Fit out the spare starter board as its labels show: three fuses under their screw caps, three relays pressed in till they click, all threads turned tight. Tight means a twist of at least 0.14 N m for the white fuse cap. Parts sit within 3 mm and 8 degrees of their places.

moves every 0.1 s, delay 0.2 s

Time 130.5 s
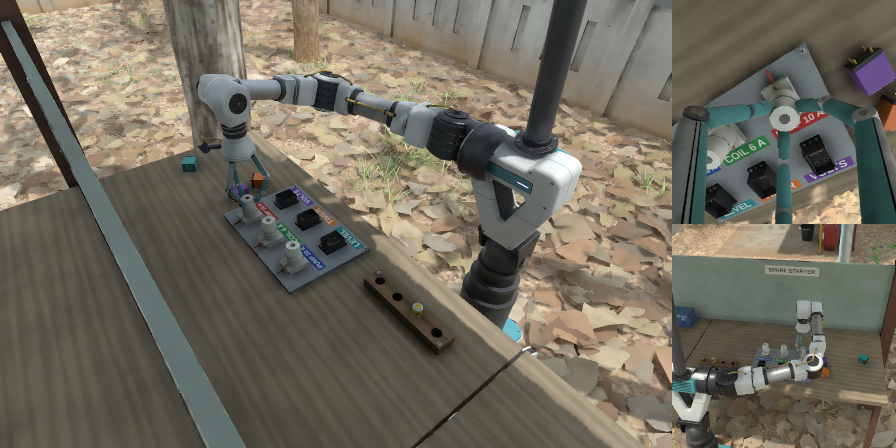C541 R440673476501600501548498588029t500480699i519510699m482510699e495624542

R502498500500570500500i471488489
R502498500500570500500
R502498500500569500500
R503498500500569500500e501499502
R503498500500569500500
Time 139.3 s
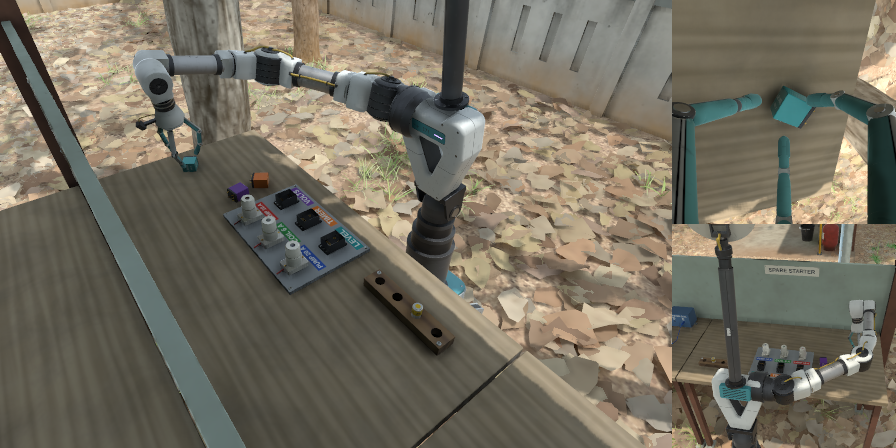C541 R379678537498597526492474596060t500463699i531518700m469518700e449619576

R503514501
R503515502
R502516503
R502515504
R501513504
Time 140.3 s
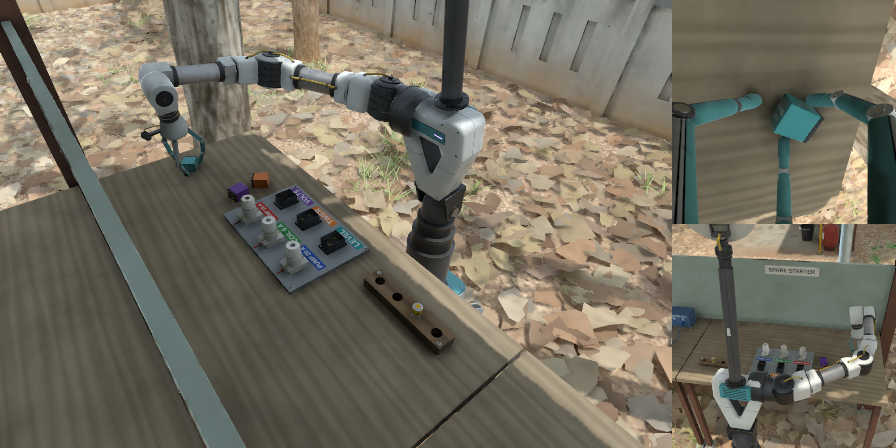C541 R379687539498597526492474596060t500463699i531518700m469518700e450622578

hold
Rt500505500i495497500m505497500
Rt500511500i490494500m510494500
Rt500512500i490494500m511494500
Rt500512500i495497500m506497500
Rt500512500i500501499m500501499
Rt500502499i491497498m508496498
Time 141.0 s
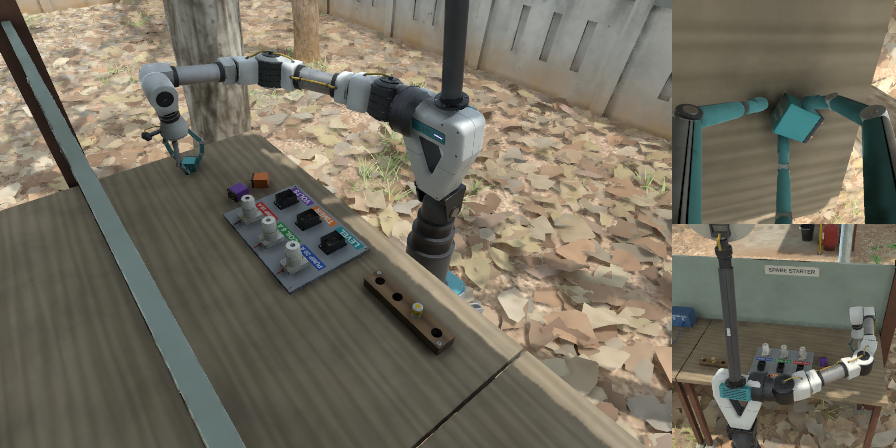C541 R379687539498597525492474596044t500474699i526514700m474514700e450622579

Rt500510495i476488492m524488492
Rt500521490i461479484m539478484
Rt500529487i451475476m549475476
Rt500526488m549477476
R503493499t500525489m549478476
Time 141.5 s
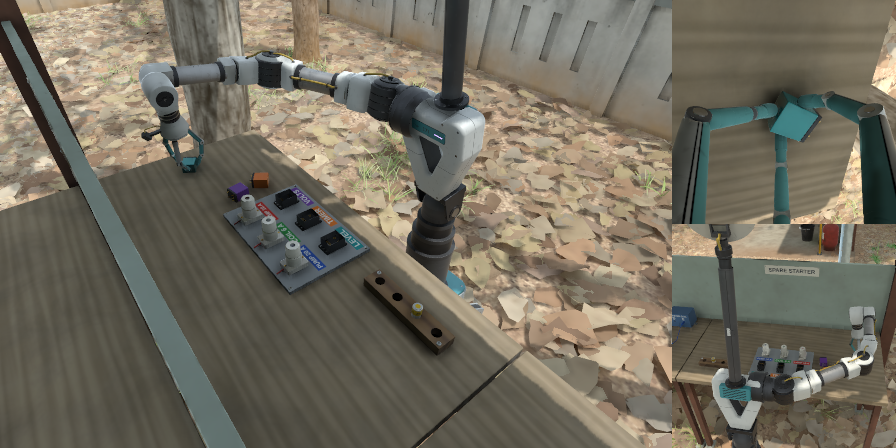C541 R379687539498597526492474596033t500485697i525510699m476509699e450622579

R505484497t500524490i451478476
R514474490498500499500
R528468479495499497500m549478475
R542467469491497494500
R552470461487495492500
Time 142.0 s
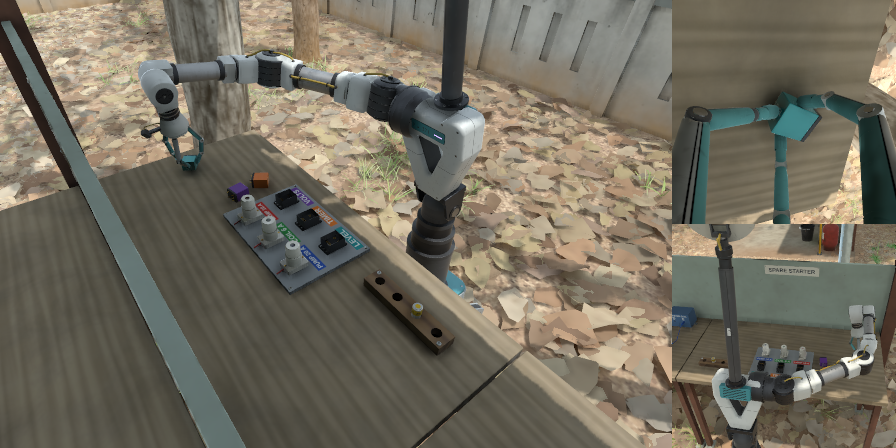C541 R381684538498597525492475596030t500488695i524510699m476509699e450621579

R559474457484494490500
R562478455482493488500
R563481454481493488500t500523491i450478476m550479475
R564483452480493488500e505506511
R564486452479494488500e507508514
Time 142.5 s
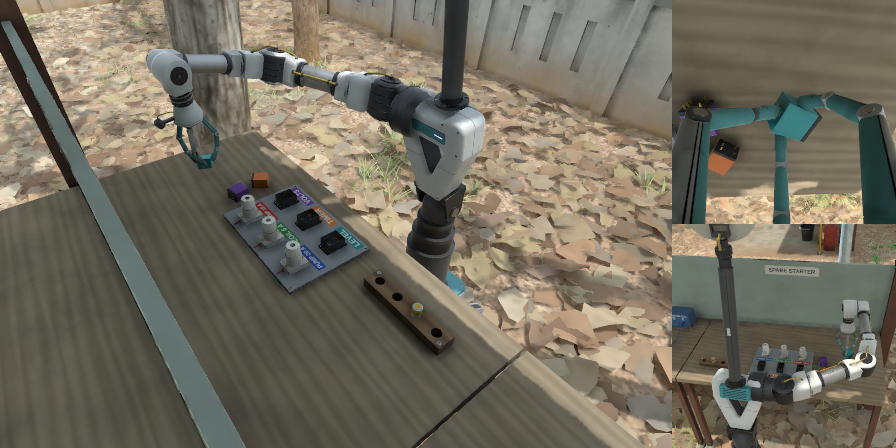C541 R401673523507599508484493598030t500488695i524510699m476509699e452621583

R565487452479494488500e508508515
R565488452478494488500
R565489452478493489500t500522491i449479475m551479475
R565491452477493489500
R564492452476494489500
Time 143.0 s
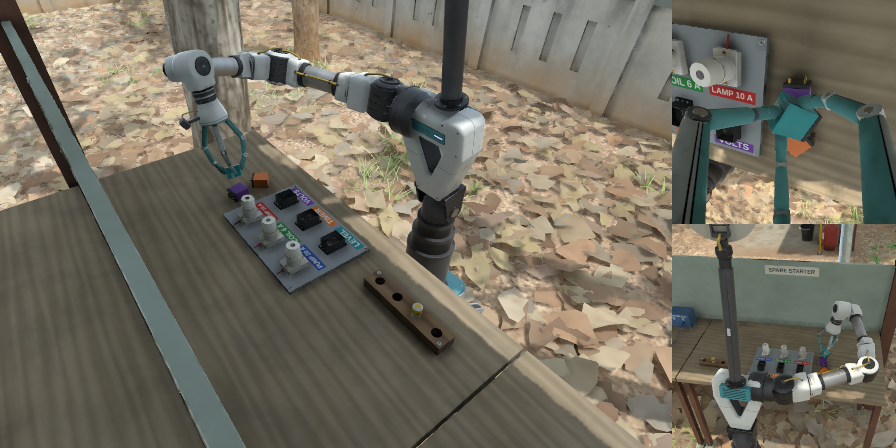C541 R428667502523596482476523594030t500488695i524510699m476509699e455624588

R564493452476494490500
R564494452475494490500
R564495452474494491500e509511513
R564497451473495491500i449480475m551480474
R564499452472495491500
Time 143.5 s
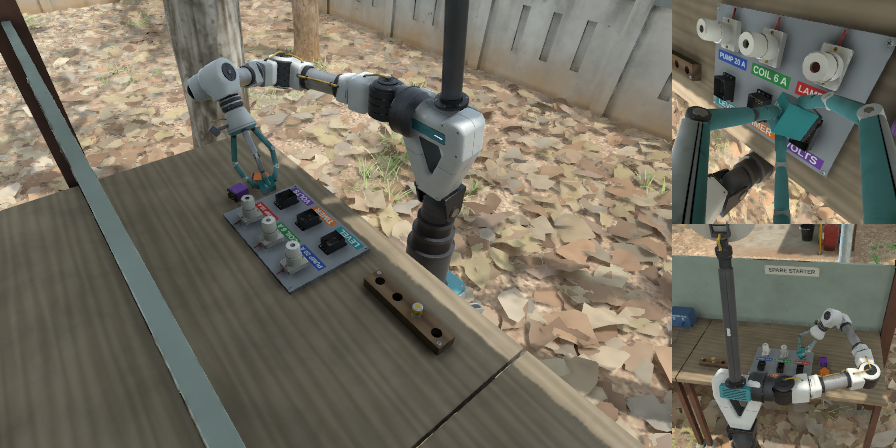C541 R455663482539582457473555579030t500488695i524510699m476509699e457629593

R564501452471495491500
R561504453470496491500t500521492m552481474
R558507455469497491500
R550512462471498492500
R538518471475499494500e503527498
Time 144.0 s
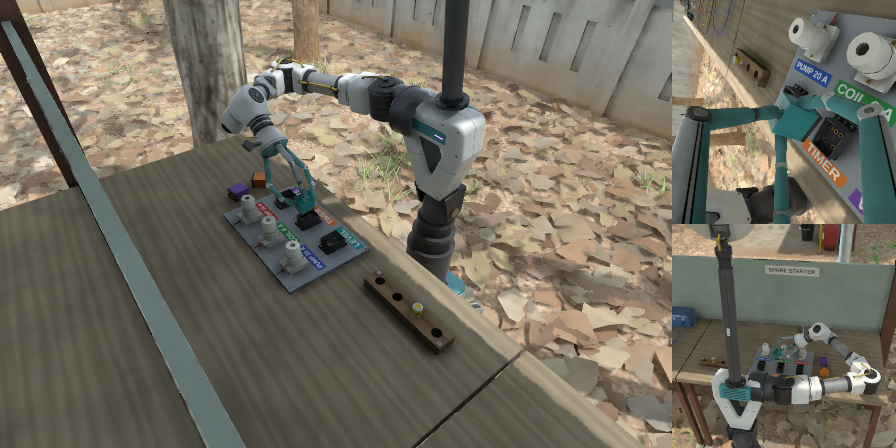C541 R482662462553555435476583551030t500488695i524510699m476509699e459635596

R524518481482500496500
R513513490t500520493i448480475m552480474
hold
hold
hold
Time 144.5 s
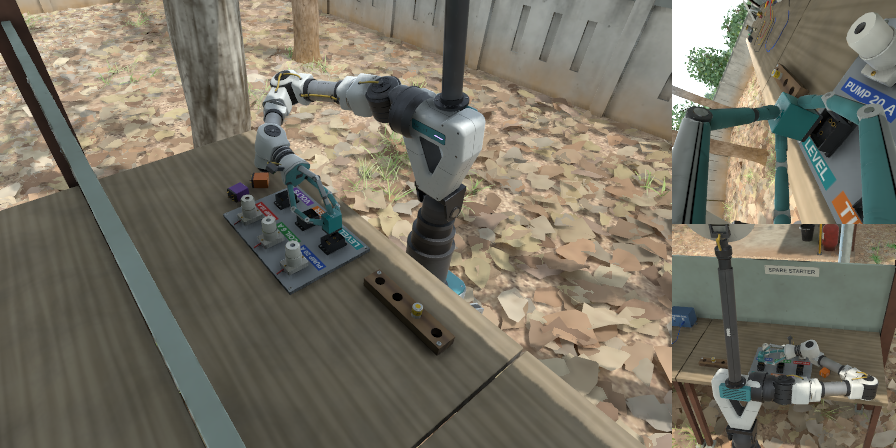C541 R497666450558527423484596522030t500488695i524510699m476510699e460644595

Rt500519493i447479474m553480474
hold
R501501499
R501504499500500501500
R502508500501500502500
R502511500501500503500
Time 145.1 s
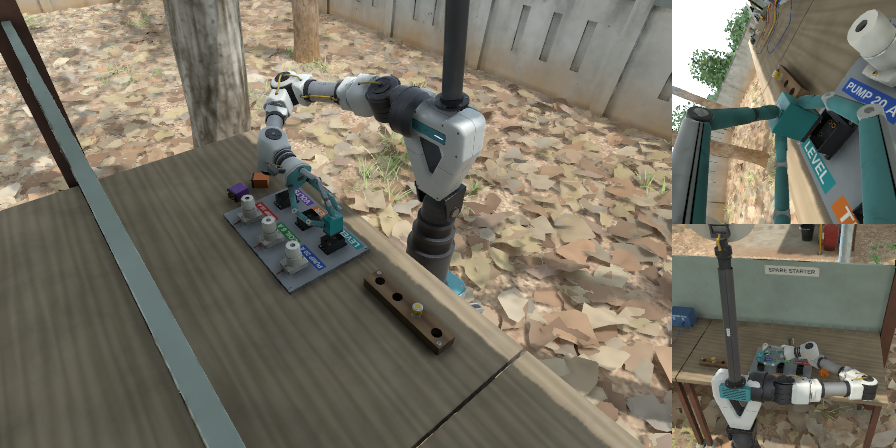C541 R498666450558526423484596521030t500488695i524510699m476509699e460645595

R502512500
R502512500t500518493i448480474m553481473
R502511500
R502511500
R502511499
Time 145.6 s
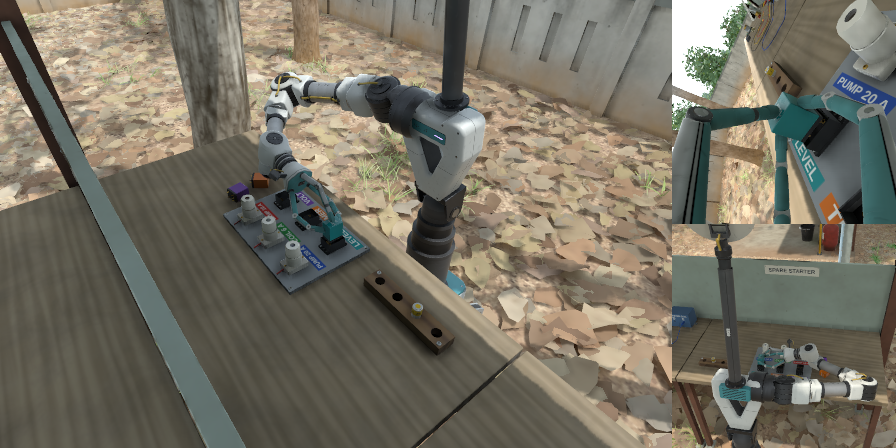C541 R498672450557529423481596522030t500488695i524510699m476510699e460646595

R501511499
R501512500
R500515501t500519494i447482474m552482474
R499517501i446483474m553483474
R499518501
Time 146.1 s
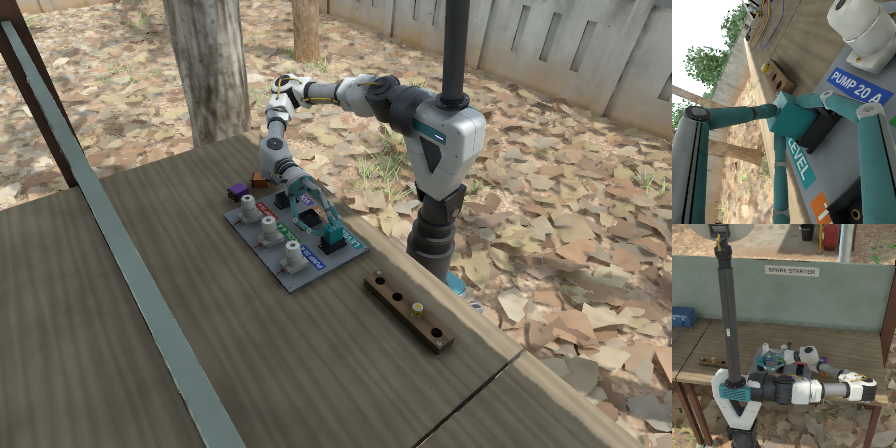C541 R498675450557528423481596521031t500485696i525507698m477507698e461648595

R499516501t500530487i452481478m547480477
hold
R501506500
R502499499
R503494498
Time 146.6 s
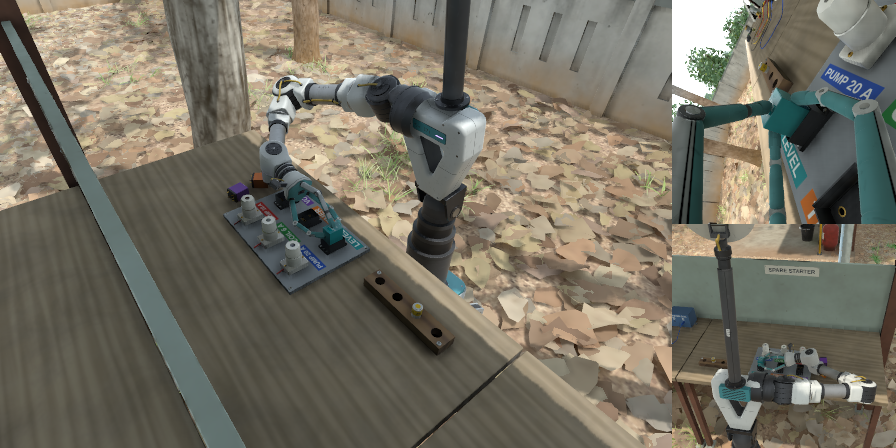C541 R497678450557527423482596520034t500478697i525501698m477500698e461649595

R503491498
Rt500531489i452482477m548483477
Rt500528489i451479475m549480475
Rt500525490i451477475m549477474
hold
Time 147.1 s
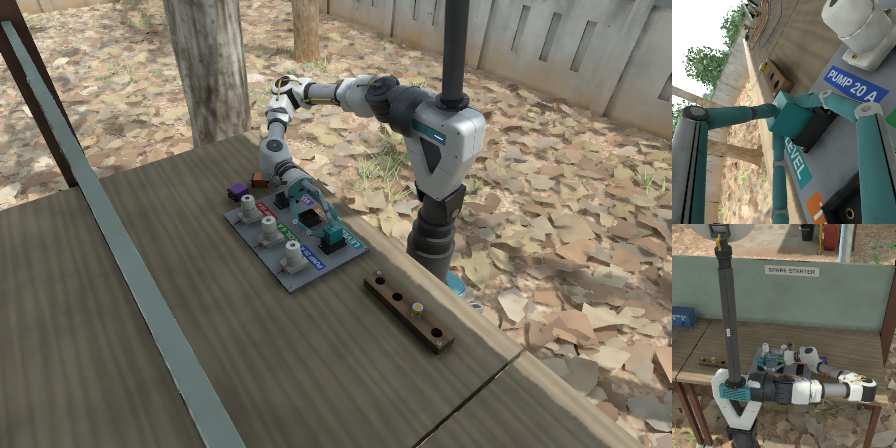C541 R498676450557528423482596522030t500485695i524506699m476505698e461648595

Rm548478475
hold
R502497499t500513496i474487491m526488491
Rt500499500i500499500m500499500
R502497499i501500500m499500500
Rt500498500i501500500
Rt500497500i501500499m499500499
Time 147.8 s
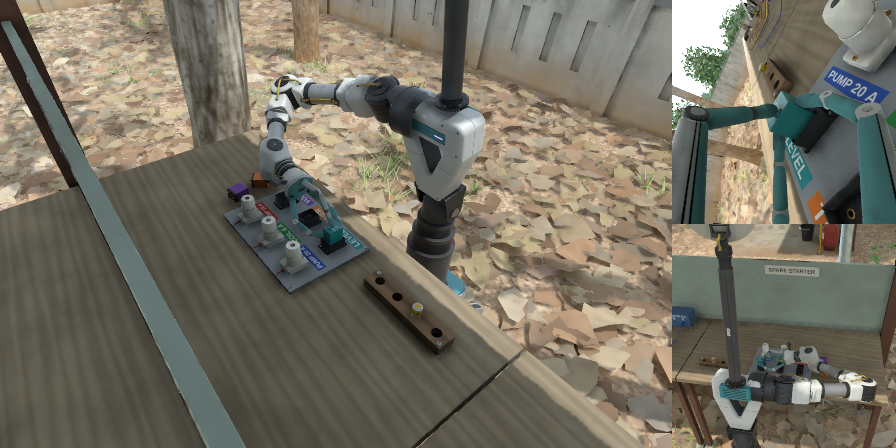C541 R498676450557529423481596522032t500485695i525508699m475507699e461648595

R501499500t500497501i501500500m499501500
R500493502t500488502i505506500m494507500
R497484507501500501500t500485503i505508501m494509501
R491475516503500507500t500487502i503507500m496508500
R485471527505498515500t500493501i501504500
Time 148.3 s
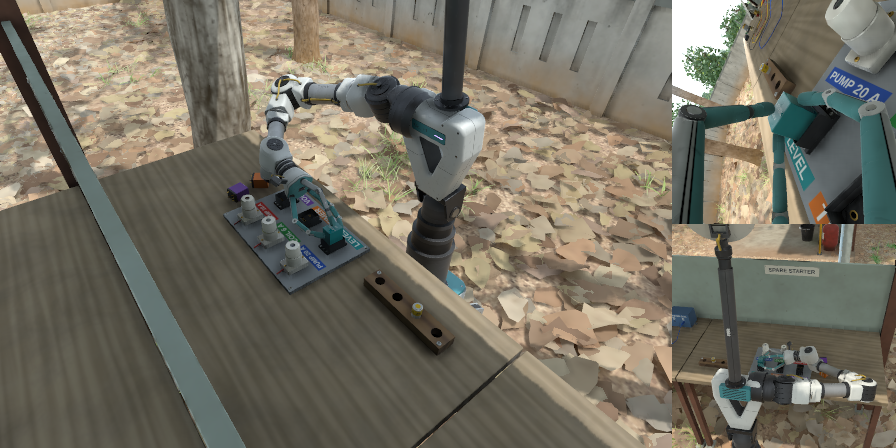C541 R498675450557529423481596522041t500479697i529510699m472509699e461648595

R479473537508496524500t500496501i500502500m500502500
R474479545511495530500
R470484550513493533500i500501500
R469489553514492534500m500501500
R468492554515490533500
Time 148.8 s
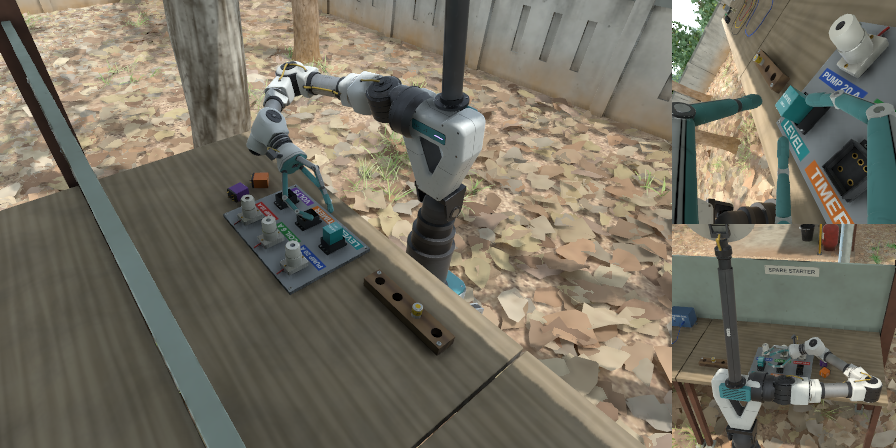C541 R490667461551546427460588527060t500464699i532517700m468517699e465637602

R468495554516489532500
R468498553517488532500
R469500553518487531500
R470502552519486530500
R470503552520485529500
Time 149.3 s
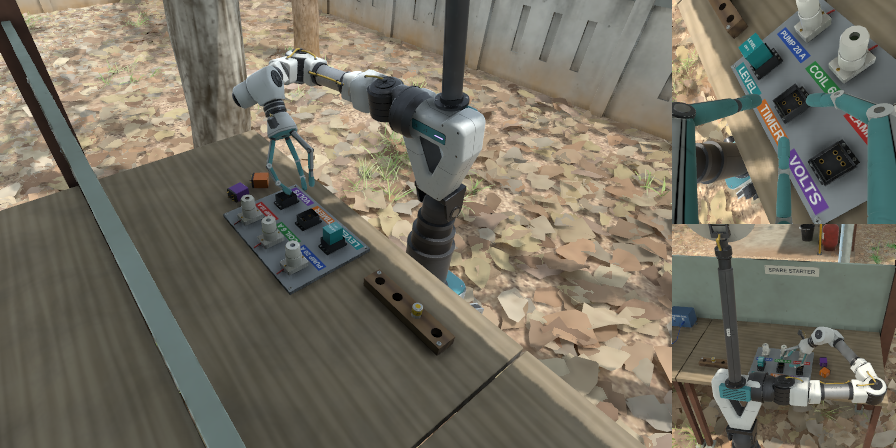C541 R475666484530577444422554532060t500464699i532518699m468518699e470630609

R471505550522485529500
R472507548523484528500
R474509545524483527500
R475511540525483525500
R479514533523485522500
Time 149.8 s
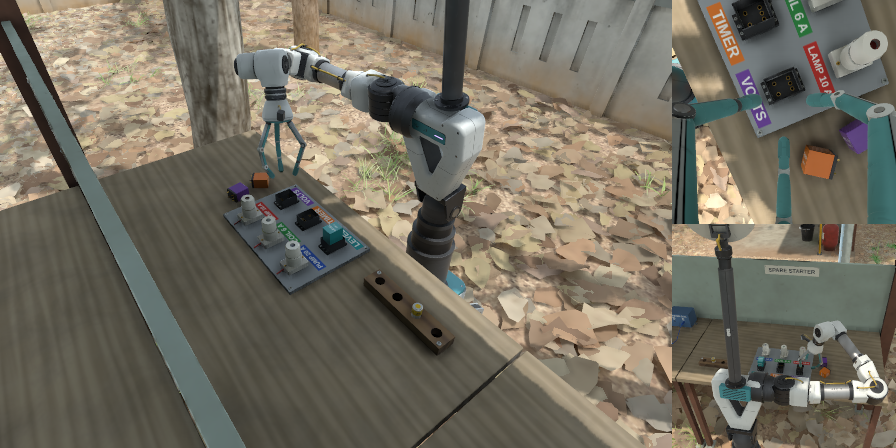C541 R460670507502596471403508522060t500464699i532518699m468518699e472628610

R484517523519488517500
R489515514513492512500
R495510507508496506500
hold
hold
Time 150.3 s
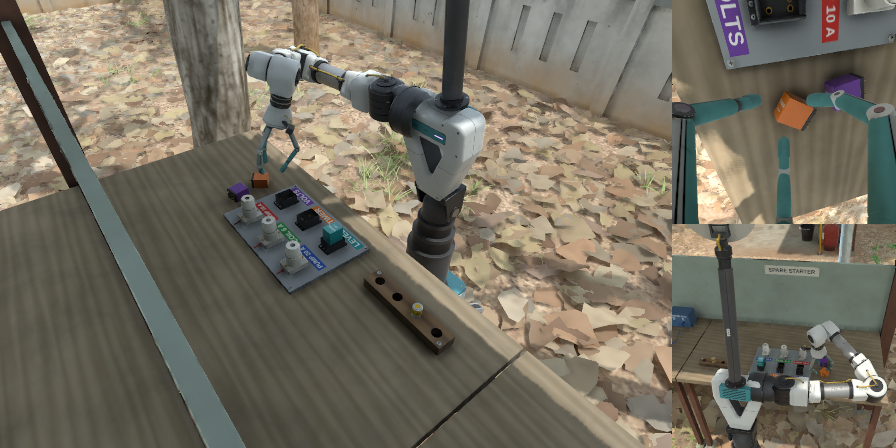C541 R449676521476597497403476500060t500464699i532518699m468518699e470628609

R501499499
hold
R501500499
R500505499
R499510499
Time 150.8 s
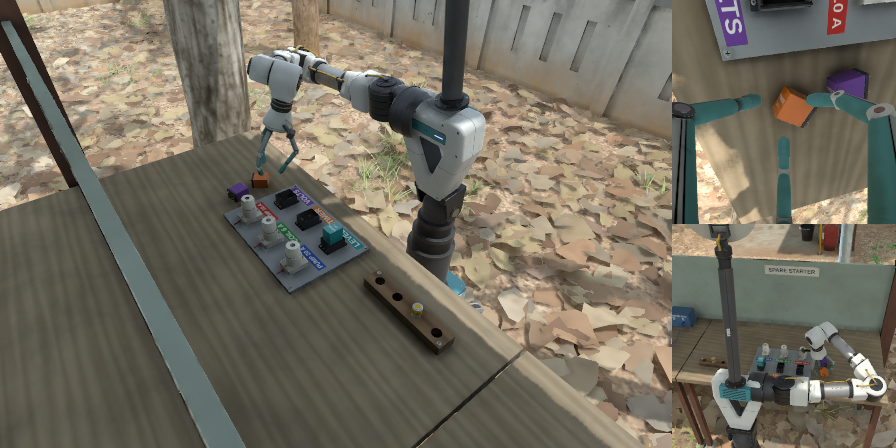C541 R449677522474597500403474498060t500464699i532518699m468518699e469628608

R497514500
R497516500
R497517500
R497516499
R497513500
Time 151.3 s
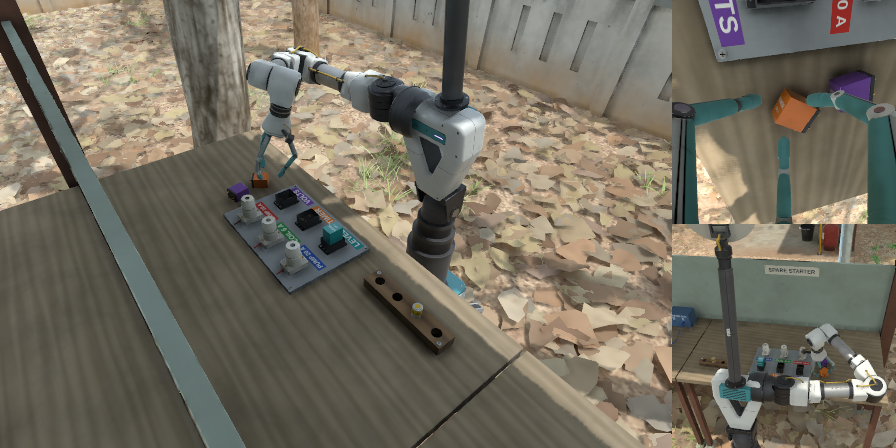C541 R447682522474597500403474498060t500464699i532518699m468518699e470629608

R498509499
R499505500
hold
hold
hold
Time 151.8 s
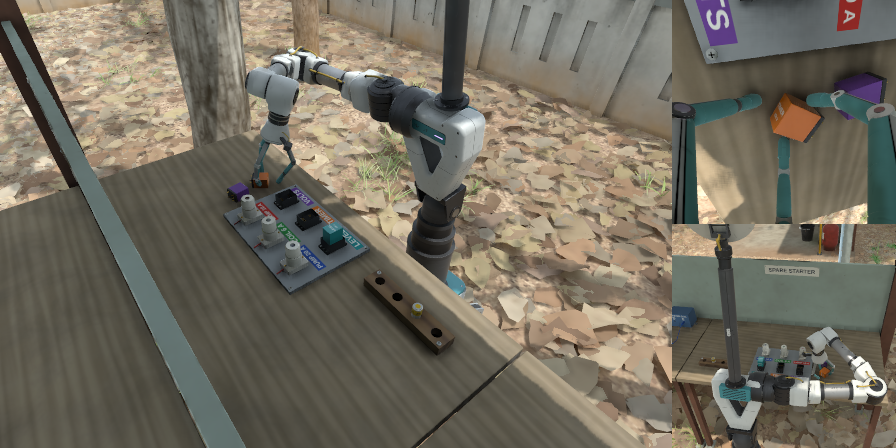C541 R446687522474597500403474498060t500464699i532518699m468518699e470629609

hold
Rt500505500i495497500m505498500
Rt500511500i490495500m509495500
Rt500512500i490494500m510494500
Rt500512500i489494500m510494500
Rt500511500i501501500m499501500
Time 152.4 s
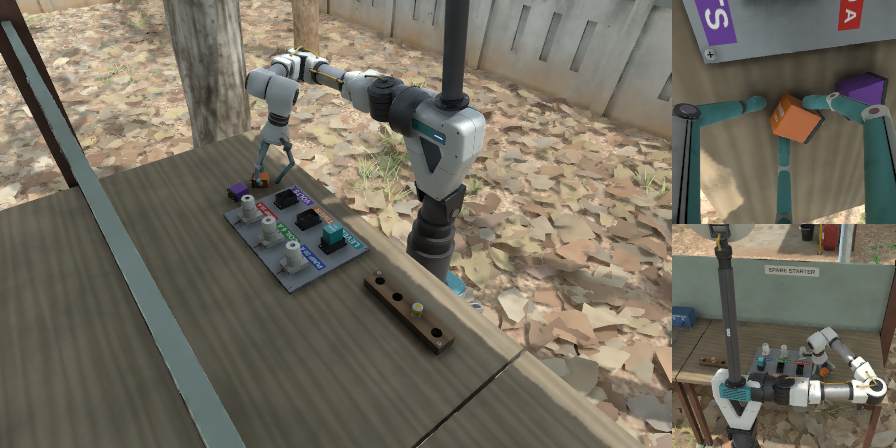C541 R446687522474597500403474498046t500472699i526515700m474515699e471629609

Rt500506498i487494496m512494497
Rt500515493i471485488m529485489
Rt500525487i456476479m544476479
Rt500527487i452477477m548476477
Ri452478477m548477477
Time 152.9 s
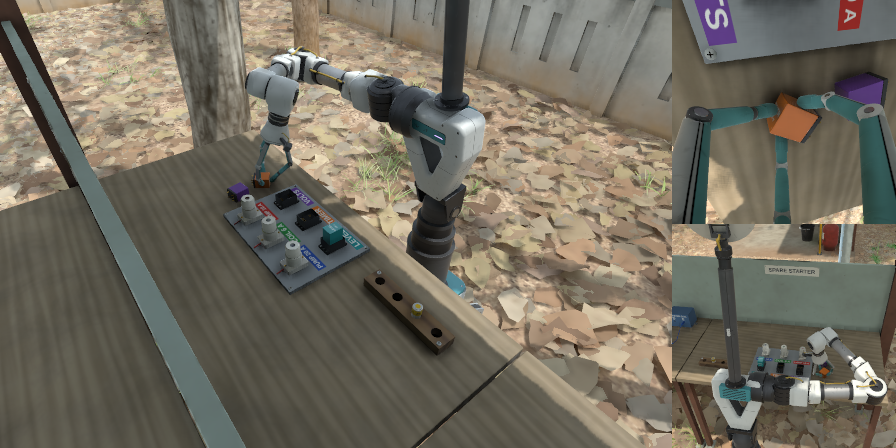C541 R446687522474597500403474498032t500486697i524510699m475510699e471629609

R502493499t500523490
R503484498
R506473493497501498500m548478477
R510463486493504495500
R515459477487508489500
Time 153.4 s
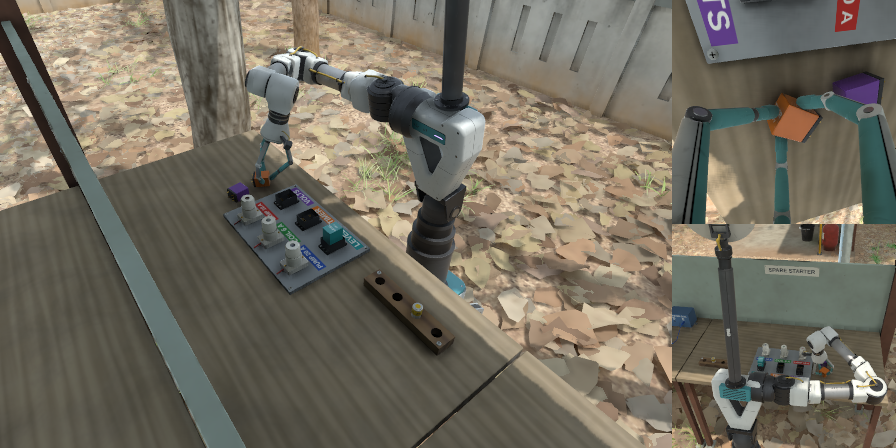C541 R446685521474597499403474498030t500488695i524509699m475510699e470629609

R520461470482512483500i451479477
R523465465478515478500
R524470464476517475500
R524474463476518472500
R524478463477517470500
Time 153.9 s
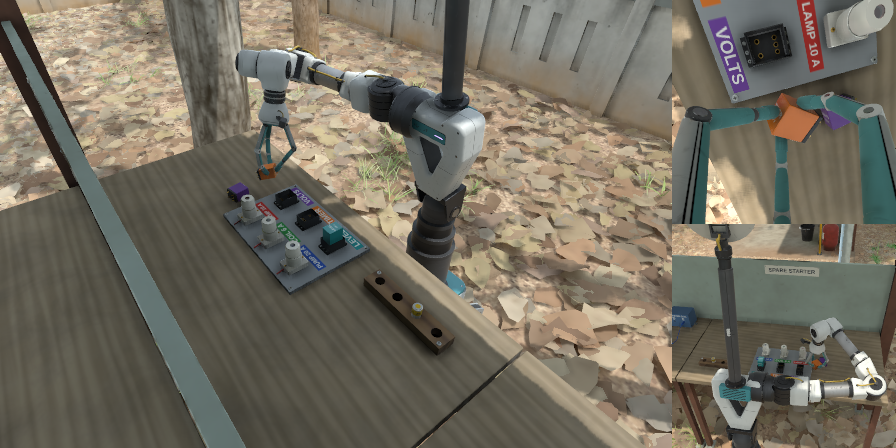C541 R454671510493598481401496515030t500488695i523510699m475510699e468629607

R524482462478517469500t500522491i451479476m549479476
R524485462479516468500
R524488463480515466500
R524491464481514465500
R522495465482513463500
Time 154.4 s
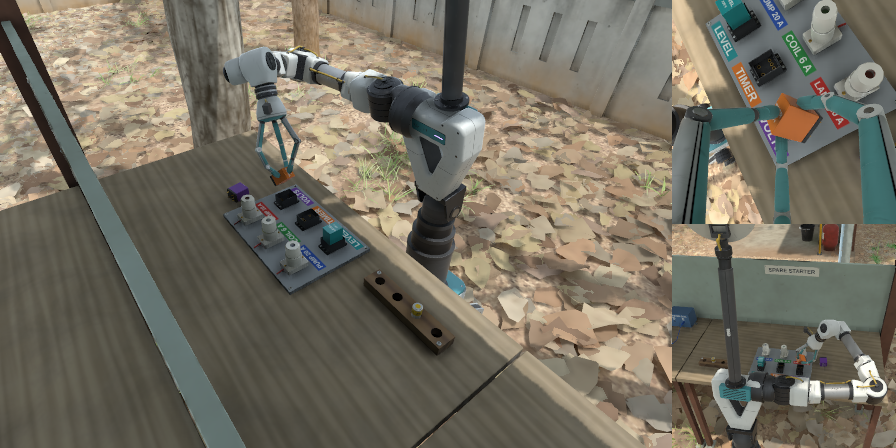C541 R466662493525584451416544532030t500488695i523510699m475511699e470629609

R521499467483512462500
R519505470484510462500t500521492i450479476m550480476
R517511473486508463500
R513518478488506468500
R510524485491505476500
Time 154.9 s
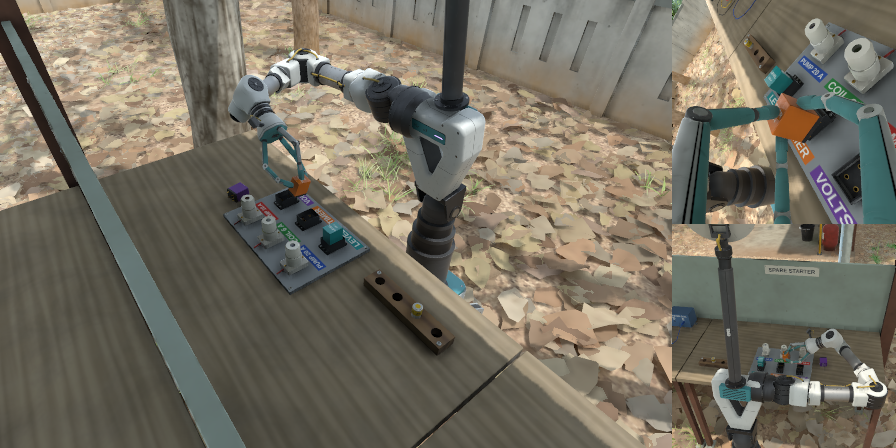C541 R477659478551549429456586528030t500488695i523510699m476511699e473631612

R506523491494503484500
R504516496t500520492i449480475
hold
hold
R502499500
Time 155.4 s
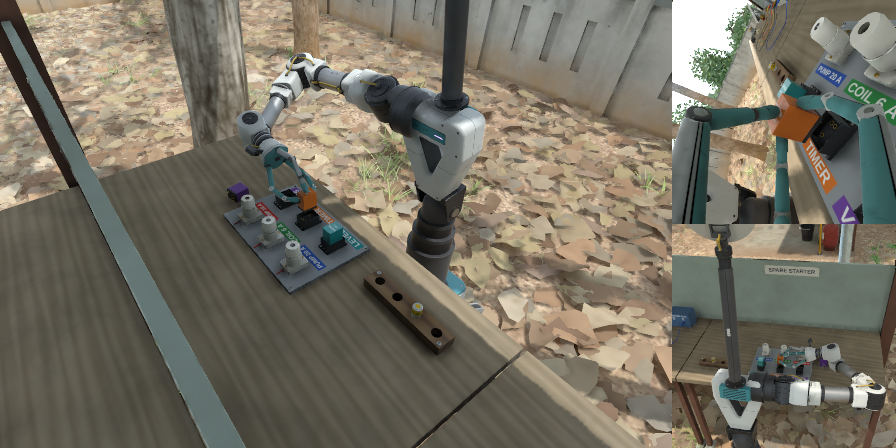C541 R480666473558526423484597520030t500488695i523510699m475511699e473635611

hold
R502499500501500501500t500519493m551480475
R502500499503500501500
R502503498504500502500
R502506497505500503500
R502509497506500503500
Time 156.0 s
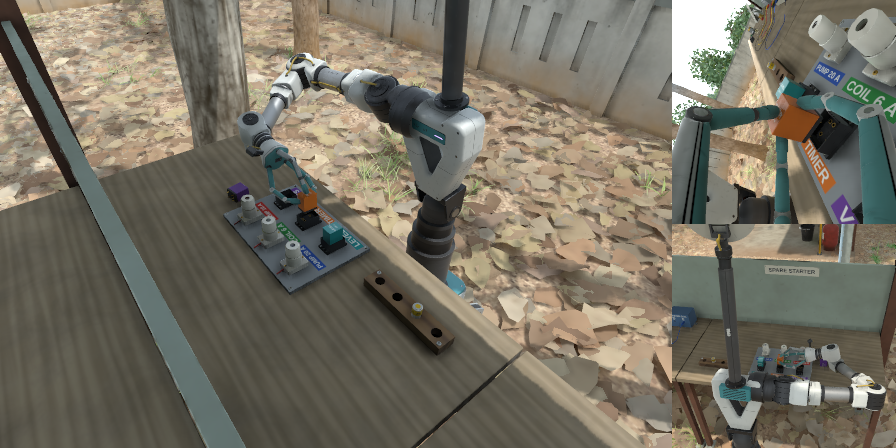C541 R480667473558527423484596522030t500488695i523510698m476511699e473635611

R502510498i448481474
R502510498
R502511499t500518494m552480475
R502511499
R501511500
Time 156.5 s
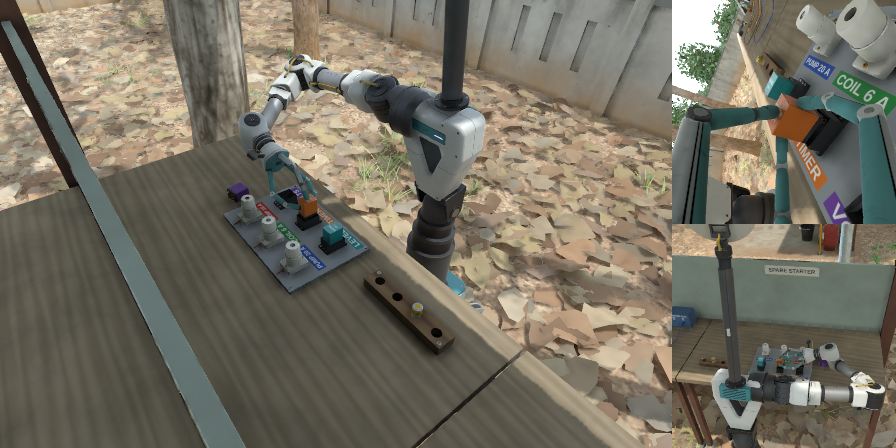C541 R481671472557533425481594527030t500488695i523510698m475511699e471636610

R501511500
R500512501
R500514501
R499517502
R499517502
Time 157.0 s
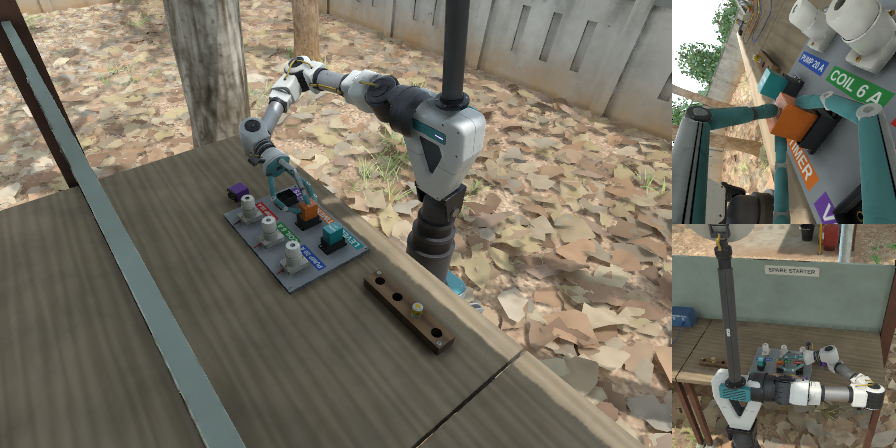C541 R481675472557533425481595527031t500485696i523508698m476508698e471637609

R499516502502500501500t500530487i454482478m547481478
R500512501
R502506500
R503499498
R503494498
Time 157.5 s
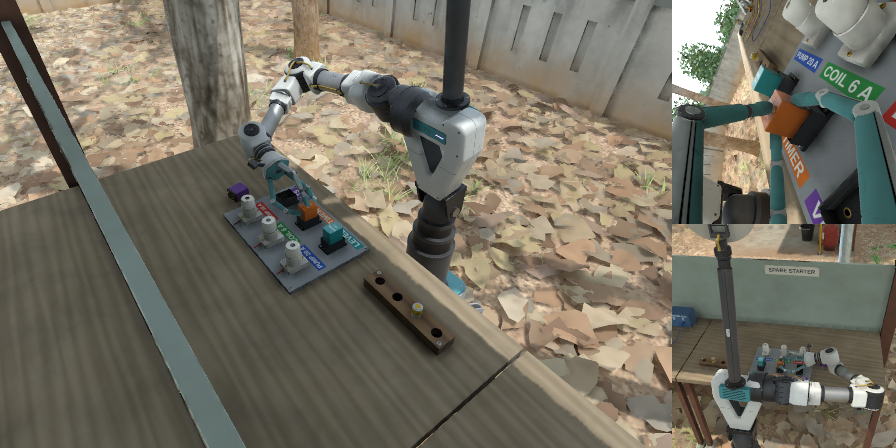C541 R480678473558532425481595526033t500479696i523502698m475502698e471638609

R503491498
R503492498t500530489i453482477m547482477
Rt500527490i453479476m548479476
hold
Rt500523491i452476475m548476475
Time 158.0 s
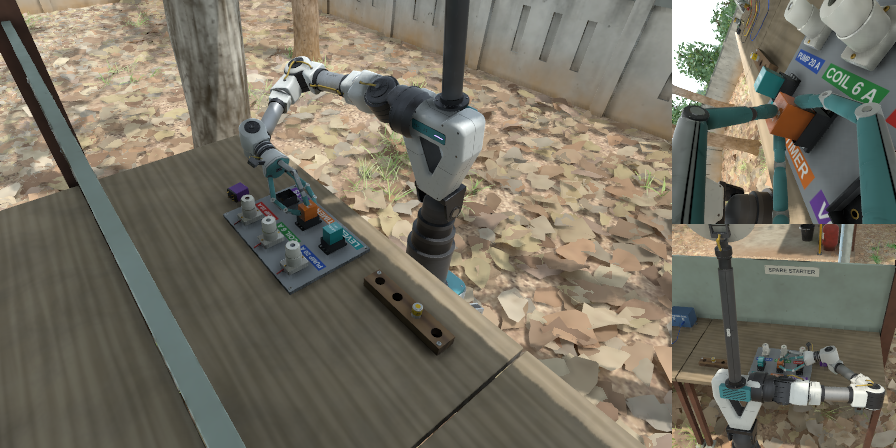C541 R480676472557534425481594528030t500486695i523507698m475507699e471638609

hold
hold
Rt500512496i474487490m526487490
Rt500501500i500500501m500500501
Rt500499500i501500500m499500500
R502497499t500498500i501500500m499499500
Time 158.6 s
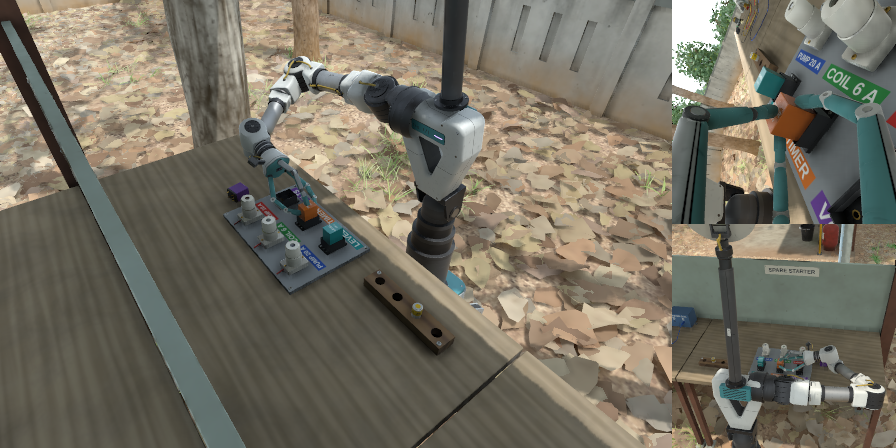C541 R480676472557534425480594528030t500486695i523508698m475508699e471638609

Rt500497500i501500499m499500499
R501497500t500497500
R498489504500500501500t500487502i506506500m494506500
R494480508500499504500t500484504i506508501m494508501
R488474514500497513500t500486504i504507501m497506501
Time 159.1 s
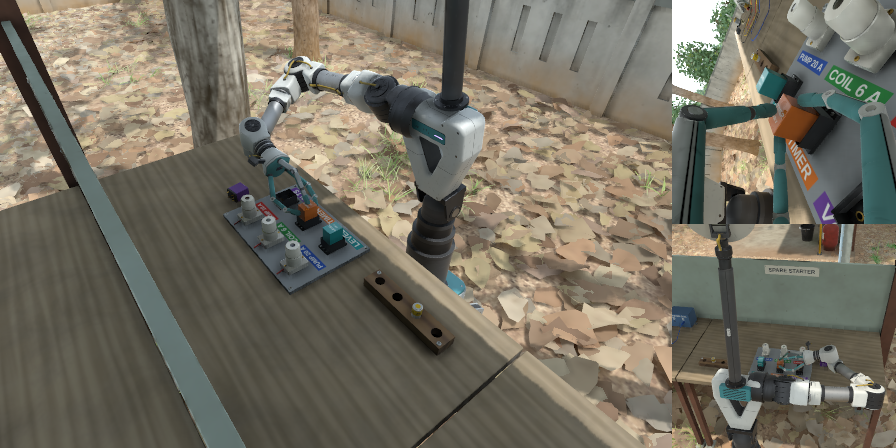C541 R481675472557534425480594528037t500483695i527509699m472510699e471638609

R483473519499494522500t500492502m500503500
R478476523499491531500
R475482525500488536500i500501500m501501500
R472487526501486539500t500499500
R470491527501484539500
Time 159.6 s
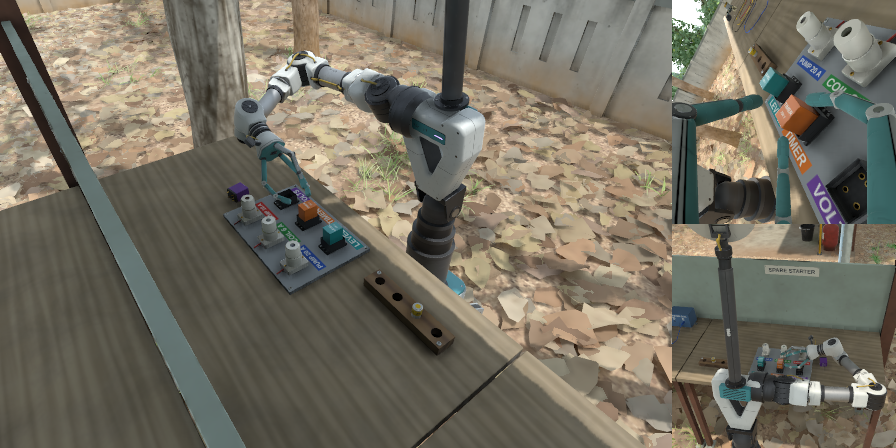C541 R475667478553544428461588525059t500465699i532517700m468517699e473633612

R470493527502482539500
R471496527504480538500
R471498526505479537500
R471499525507478536500
R471501525508477535500
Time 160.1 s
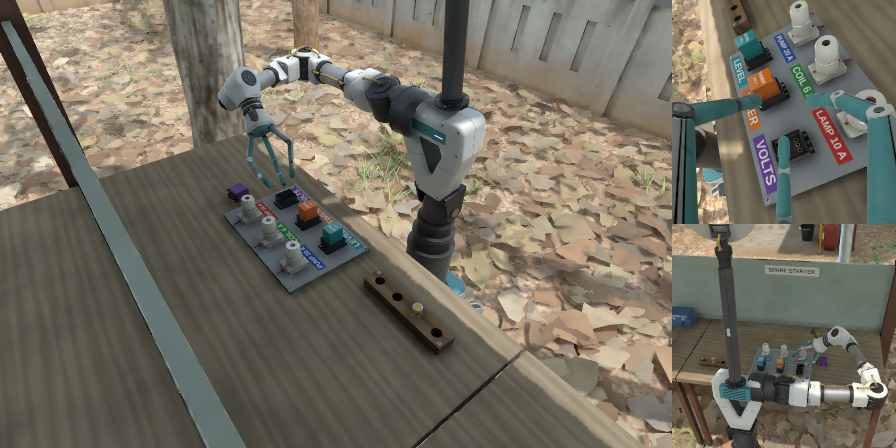C541 R461665489537569438416554510060t500464699i532518700m469518700e474630613

R472502525509476534500
R472504523510474533500
R473505522512473532500
R474506521514473531500e493498495
R476508520515473530500e495497495
